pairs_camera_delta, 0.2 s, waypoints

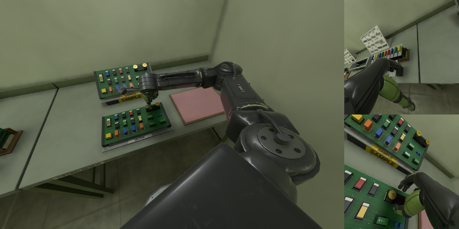R -123 -60 636, 1 65 76, -20 -75 64, 43, tips 15 18 124, 24 75 125, 6 75 125, -10 40 64, -21 39 59. L -551 138 220, 1 63 77, 74 51 -43, 96, tips 15 12 123, 21 -106 124, 4 -106 125, -13 -107 122, -28 -104 102. Base. Head -36 51. Camera 522, 0 -63 -77

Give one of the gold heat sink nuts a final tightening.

R: position x=+13 y=-4 z=+3 rotation rx=+0.0 ry=-14.6 rz=-17.1 grip=+1 thumb thumb_x=+0 thumb_y=+0 thumb_z=+0 middle middle_x=+0 middle_y=+0 middle_z=+0 ring ring_x=+0 ring_y=+0 ring_z=+2 little little_x=+0 little_y=+0 little_z=+1 | L: position x=+0 y=+0 z=+1 rotation rx=-0.1 ry=+0.1 rz=+0.0
